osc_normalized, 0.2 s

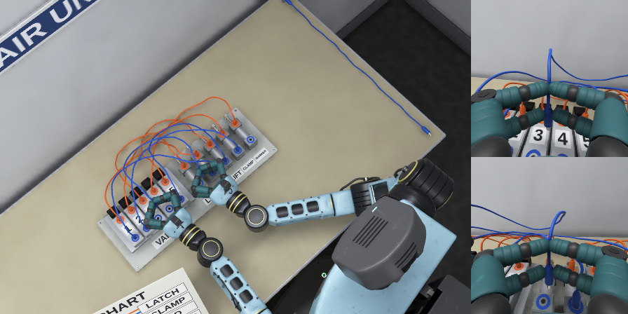R 583 -14 135, 100 -5 0, -5 -100 -3, 0, tips 19 -6 109, 19 7 109, -19 11 108, -19 -12 108. L 625 132 138, 100 -5 3, -6 -100 3, 0, tips 19 6 109, 19 -8 109, -19 -13 108, -19 10 109. Base. Camera 124 274 1703, 24 -23 -94, -78 -62 -4

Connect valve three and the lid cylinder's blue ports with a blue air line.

[-0.007, 0.031, -0.059, -0.009, -0.019, -0.041, 0.99, 0.000, 0.000, 0.000, 0.000, 0.000, 0.000, 0.000, 0.000, 0.000, 0.000, 0.000, 0.000, -0.038, 0.064, -0.067, 0.026, 0.042, 0.058, 0.99, 0.000, 0.000, 0.000, 0.000, 0.000, 0.000, 0.000, 0.000, 0.000, 0.000, 0.000, 0.000, 0.000, 0.000, 0.000]
